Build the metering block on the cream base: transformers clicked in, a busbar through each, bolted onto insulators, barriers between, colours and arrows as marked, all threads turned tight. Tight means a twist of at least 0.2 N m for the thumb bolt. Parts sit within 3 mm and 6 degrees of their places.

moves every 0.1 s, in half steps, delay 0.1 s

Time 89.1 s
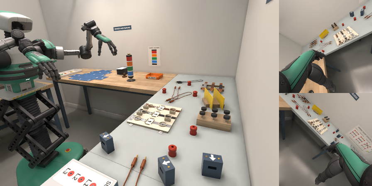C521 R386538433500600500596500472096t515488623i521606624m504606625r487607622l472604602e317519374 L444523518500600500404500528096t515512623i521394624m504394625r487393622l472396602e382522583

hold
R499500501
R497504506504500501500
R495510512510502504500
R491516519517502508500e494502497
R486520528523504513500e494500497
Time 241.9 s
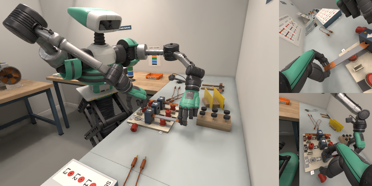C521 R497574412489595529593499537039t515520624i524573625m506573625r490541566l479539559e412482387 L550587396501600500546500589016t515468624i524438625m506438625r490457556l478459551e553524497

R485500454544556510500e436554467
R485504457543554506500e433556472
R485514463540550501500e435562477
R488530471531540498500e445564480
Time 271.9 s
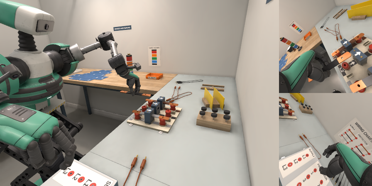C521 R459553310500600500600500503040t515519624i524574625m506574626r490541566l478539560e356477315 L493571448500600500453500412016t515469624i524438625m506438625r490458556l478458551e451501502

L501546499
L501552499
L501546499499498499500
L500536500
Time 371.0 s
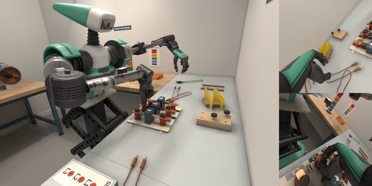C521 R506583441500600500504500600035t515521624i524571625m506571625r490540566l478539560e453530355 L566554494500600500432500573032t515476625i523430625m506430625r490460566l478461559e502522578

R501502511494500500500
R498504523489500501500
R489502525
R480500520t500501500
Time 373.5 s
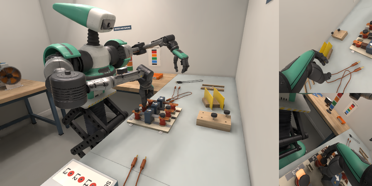C521 R506583441500600500504500600034t515522625i524571625m506571625r490540566l478539560e453531355 L566554494500600500432500573032t515476625i523430625m506430625r490460566l478461559e502522579

R500500500501422501500e552512538
R500498503501402501500
R501498501499402501500
R501498501499400501500e566498567
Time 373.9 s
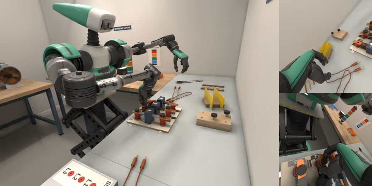C521 R506584441500600500462500592034t515522625i524571625m506571625r490540566l478539560e460532361 L566554494500600500432500573032t515476625i523430625m506430625r490460566l478461559e502522578

R500498500500400503500
R500498500500402500500
R501500501500408500500e546490563
R501498501499440501500
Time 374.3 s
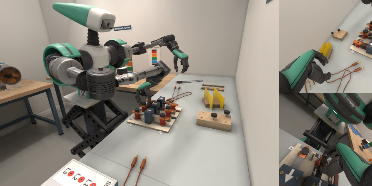C521 R506583441500600501411500546034t515522625i524571625m506571625r490540566l478539560e473533374 L566553494500600500432500573032t515476625i523430625m506430625r490460566l478461559e502522579

hold
R499500499499496499500
hold
hold
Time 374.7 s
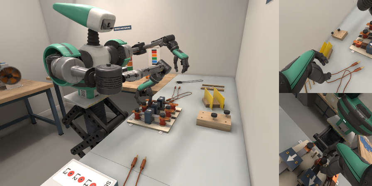C521 R506583441500600500402500521034t515522625i524571625m506571625r490540566l478539560e476531380 L566554494500600500432500573032t515476625i523430625m506430625r490460566l478461559e502522578

Rt500503500i500499500m500498500
R499502501500508500500t500509500i500493500m500492500
R497502500500546500500t500506500i500494501m500495501
R499502499500588500500t501512497i499495499m500495498r500500499l501500499e459508441
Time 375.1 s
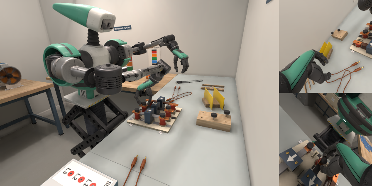C521 R506584441500600500403500523029t515525625i524569625m506569625r490540566l478539560e476531379 L566554494500600500432500573032t515476625i523430625m506430625r490460566l478461559e502522579

R500500497500612500500t503527490i498488496m500489495r500500497l501500497
R499498499501616499500t506540480i497481493m499482491
R497498500501618499500t507541479i497479492m499481491r500500497e422496422
R499498501500618497500t507540479i497478492m500480491r500500497l501500497
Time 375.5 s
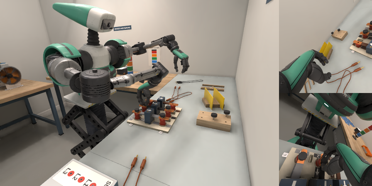C521 R506584441500600499439500579017t514532623i523564625m506564624r490540564l479539557e466533366 L567554494500600500432500573032t515476625i523430625m506430625r490460566l478461559e502522579

R499496501500616497500t506540478i498478491
R499498501501612499500m500481491r500500497e435472453
R497498500501604499500t506541477r500501497l500500498
R496498502501598499500t506540478i496481492l500500498e463478478
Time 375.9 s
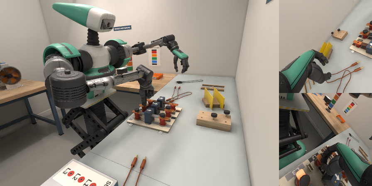C521 R506584441500600499516501599016t514532624i525563625m509563624r490540561l479539555e451529354 L566554494500600500432500573032t515476625i523430625m506430625r490460566l478461559e501522579

R497498503499594499500t507538480i496482493m497481491r500501497l500501498
R499498501499594499500t507537481m498482491
R500500503499594499500t507536482i496483494m498482492r500501498l500501499
R501498501499602499500t507535483m499483492l500501499
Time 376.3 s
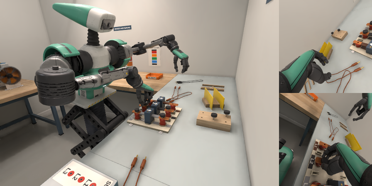C521 R505584441499600500574501568016t514532623i524563625m506563624r490541557l479540552e446526351 L566553494500600500432500573032t515476625i523430625m506430625r490460566l478461559e502522578

R501498501499612499500r499501499
R503498503497618497500
R504498501497618497500e594532581
R504498501497618497500e597506592
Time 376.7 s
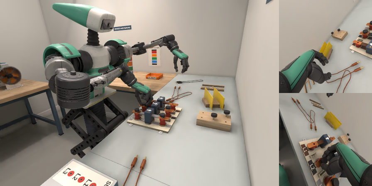C521 R505584441499600501600501499016t515532624i523564625m505563624r490542556l478541551e457532358 L566553494500600500432500573032t515476625i523430625m506430625r490460566l478461559e502522579

R503498500496612499500e589470593
R503496500496576499500e559464566
R504496498496534499500
R503496497
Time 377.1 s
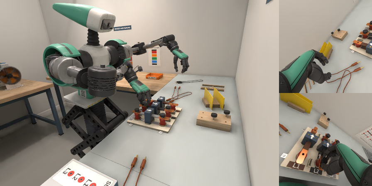C521 R505584442500600501575501434016t514532624i523564625m505563624r490542556l478541551e473530374 L566553495500600500432500573032t515476625i523430625m506430625r490460566l478461559e502522578

hold
R503496497497504500500t506534484m500485493r500501499l500501499
R503496497497530500500e518476524
R503496497497560500500e532450548
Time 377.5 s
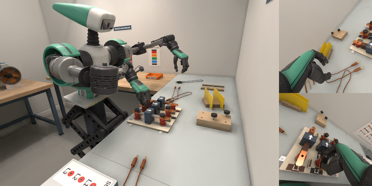C521 R505584442500600501572500431016t514532624i523564625m505563624r490542556l478541551e474530375 L566553494500600500432500573032t515476625i523430625m506430625r490460566l478461559e502522579

R504496496497580500500e536436562
R504496496497580500500e529436558
R503496494497556500500i499483494e516456539
hold
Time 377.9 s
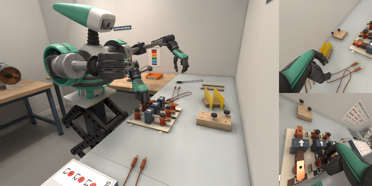C521 R505584442500600501533501406016t512532624i523563625m505563625r490543556l478542550e480519386 L566554495500600500432500573032t515476625i523430625m506430625r490460566l478461559e502522579

Rt509533485i498485494
R501496496t509532486i497487495m500485493
Rt507526490i497490496m500489495
Rt502510497i499496498m500496498
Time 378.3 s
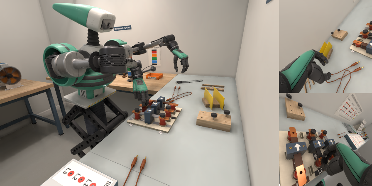C521 R505584442500600501523501403016t512532624i524562625m505563625r490543556l478542550e481517388 L566553494500600500432500573032t515476625i523430625m506430625r490460566l478461559e502522579

Rt500499500i501500500m500501500
Rt500499500i501501500m500501500
Rt500499500i500502500m500502500
Rt501500499i500503500m500503500
Rt501496499i500505500m500505500r500500501l500500501
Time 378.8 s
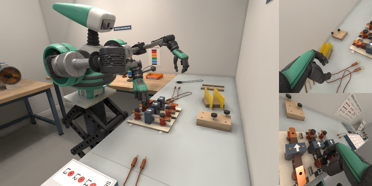C521 R506584441500600500523500403022t511527624i525564625m505564625r490543556l478542550e481517388 L566553494500600500432500573032t515476625i523430625m506430625r490460566l478461559e502522578

Rt503493500i500507501m501507501r500499504l500498504
Rt504493500m501504500r500497505l501497504
Rt503497501i499503501r500498506l501499503
R500500500500496500500t501500501i499501500m501500500l501498503
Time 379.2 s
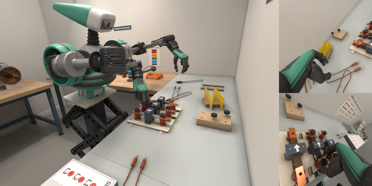C521 R506584441500600500523500403034t513522624i525570625m506571625r490541559l478540554e481517388 L566554494500600500432500573032t515476625i523430625m506430625r490460566l478461559e502522578

R500500500500462500500l501499503e491458492
R500500497501420501500t500502500r500500502e476436473
R497498497500394503500r500500502l500500502e461450441
R497498497500388503500r500500502l500500502
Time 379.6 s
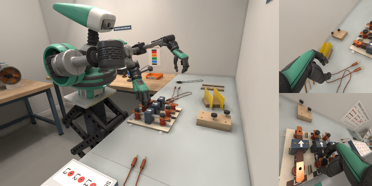C521 R506584441500600500547500412035t515521625i524571625m506571625r490540563l479538557e479510385 L567554494500600500432500573032t515476625i523430625m506430625r490460566l478461559e502522578

R499500499501388501500r500500502
R500500500501388501500e427478413
R500498500501388501500l500501501
R499498499501388501500e415484427
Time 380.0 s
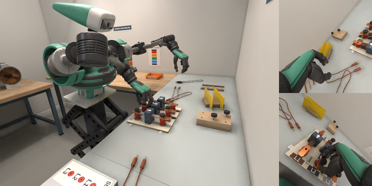C521 R506584441499600500596501472034t515523624i524571625m506571625r490540566l478538559e467505370 L566554494500600500432500573032t515476625i523430625m506430625r490460566l478461559e501522579

R499498499501392501500
R499500499501398501500e442474466
R503498497501412501500
R503498497504430501500
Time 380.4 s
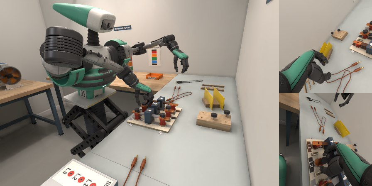C521 R505584441499600499589501547034t515523624i524571625m506571625r490540566l478539560e453501359 L566553494500600500432500573032t515476625i523430625m506430625r490460566l478461559e502522579

R501500499503442503500
R503498500501444501500e501508499
R503498500501456499500
R500500500
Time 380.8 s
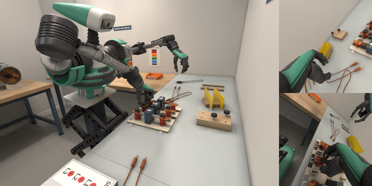C521 R506583441500600499559501581034t515523624i524571625m506571625r490540566l478539560e451496359 L566554494500600500432500573032t515476625i523430625m506430625r490460566l478461559e502522579

R500498500500494500500
hold
hold
Ri500499500
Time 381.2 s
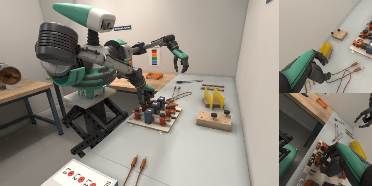C521 R506583441500600500551500586034t515523624i524571625m506571625r490540566l478539560e451500358 L566553494500600500432500573032t515476625i523430625m506430625r490460566l478461559e502522578

R499500501t500506500i500494500m500494500
R497500503500504500500t500511500i500489500m500489500
R497500503500524500500t501511498i499495499m500495499r500500499l501500499e500480508
R499500501500546500500t500501500i500498500m500499500r500500501l501500500e496492499
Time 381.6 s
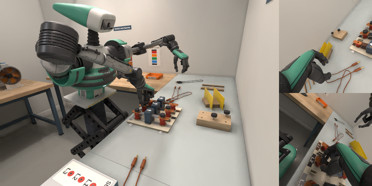C521 R506583442500600500553500585021t515529625i524565626m507564626r490540566l478539560e451499358 L566554494500600500432500573032t515476625i523430625m506430625r490460566l478461559e502522578

R499500501500558500500t501511497i499493498m499494498r500500499l501500499e498530487
R499500501499570499500t504528489i498484495m499484494r500501498l500500498e501574474
R500500500499586499500t507542478i497477491m499477489r500500497
R501498499500598497500t509543477i496478491m499477488r500500497l501500497
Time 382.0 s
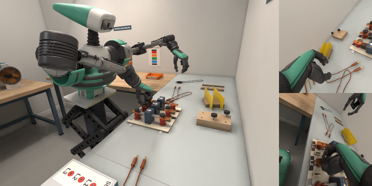C521 R505584442499600500584501555017t511531624i524563625m506564625r490540564l479539558e451504356 L566554494500600500432500573032t515476625i523430625m506430625r490460566l478461559e502522578

R503498500500600497500t511542478i495478491m497476488r500500497
R503496500498572496500t514541479i494480492r500500497l501501498
R504496496500536497500t516538481i496482493m497477489r500500497l500500498
Rt518534484i497486494m498481491l500500498
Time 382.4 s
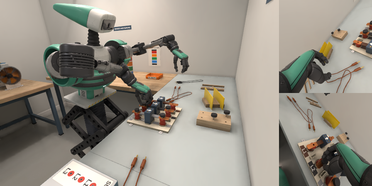C521 R505584442500600500600500501015t506532623i523560625m507564625r490540561l479540555e460512361 L566554495500600500432500573032t515476625i523430625m506430625r490460566l478461559e502522579

Rt518530488i498489496m497484493r500501497l500500498
R501498496497502500500t518524491i498491497m496486494l500501498
R503498497497536500500t517520493i498492497m499488495r500501498l500501498e530496530
R503498497499580501500t515519494m500490496r500501498
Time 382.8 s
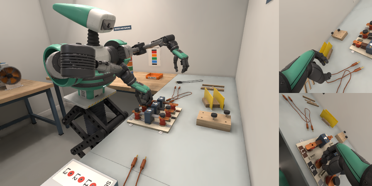C521 R505584442501600500600499497016t511531624i524562625m505563625r490541558l479540553e461512361 L566553494500600500432500573032t515476625i523430625m506430625r490460566l478461559e502522578

R503498500500580500500t513518494m500492497l500501499e559512561
R502498504500542500500t512521493i497488496m500495498r499501499l500501499
Rt513525490i497487495m500494497r499501499
R502498504500502500500t515529488i497485494m500492496r499502499
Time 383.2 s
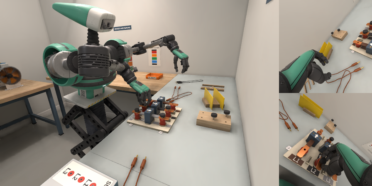C521 R505584441500600500590500457015t511531624i524563625m506559624r490542556l478542551e469514370 L566554494500600500432500573032t515476625i523430625m506430625r490460566l478461559e502522578

Rt515531487i497484494
R503498505500502500500t515533485i497482493m500491495r500501500
R503498505500536500500
R504498504500580500500t516531486m500491496e547520561
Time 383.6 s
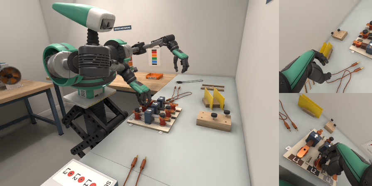C521 R505584440501600500589500455014t511532623i525563625m506558623r490543556l478542551e470514370 L566553494500600500432500573032t515476625i523430625m506430625r490460566l478461559e502522578

R505498507500578500500t517529488i496483494m499492497e545510564
R506498508500542500500t518527489m499496499
Rt519524490i497486495m500497499
Rt519520493i497487496m500499500
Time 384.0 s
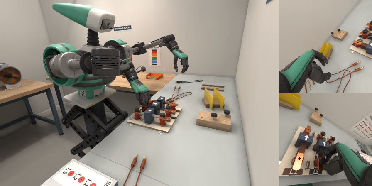C521 R505584440500600500564500423010t508534623i524562625m505556623r490543556l478542551e476517379 L566553494500600500432500573032t515476625i523430625m506430625r490460566l478461559e502522578

Rt516516495i497489496m500501500
Rt507507499i498495499m499500500
R507498507t500500499i501500500
Rt501499500i501501500m500501500
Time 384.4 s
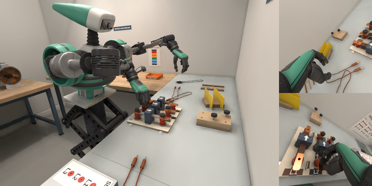C521 R505584440500600500564500423012t506533623i524563625m505557623r490543556l478542551e476517379 L566553494500600500432500573032t515476625i523430625m506430625r490460566l478461559e502522578

Rt502499500i500502500
Rt503499500i500503500m501502500
Rt503498500i500504500m500503500
Rt507492501i500508500m501511501r500498503l500498504
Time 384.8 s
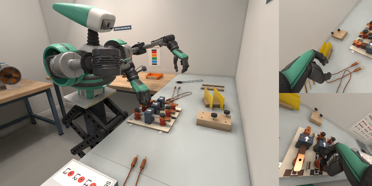C521 R505584441501600500563500423018t505529623i524565625m505560624r490543556l478542551e477517380 L566553494500600500432500573032t515476625i523430625m506430625r490460566l478461559e502522579

Rt510491501i499505500m501513501r500499503l500499503
Rt510492501r500498506l501498506
Rt504498501m501503501r500499504l501500503
R500486500l500500503e499480501
